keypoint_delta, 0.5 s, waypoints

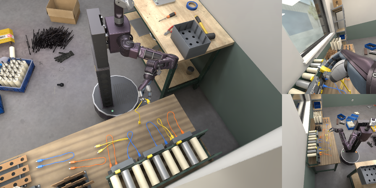R 114 1015 529, 33 56 -76, -92 0 -40, 10, tips 12 27 104, 20 50 105, 4 50 105, -9 36 47, -18 35 43. Base. Camera 2232, 7 87 49, 100 -8 0

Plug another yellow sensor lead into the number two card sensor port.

R540490526472520505489520515t501512496i499495498m501493496r500499500l500500500 B500500500
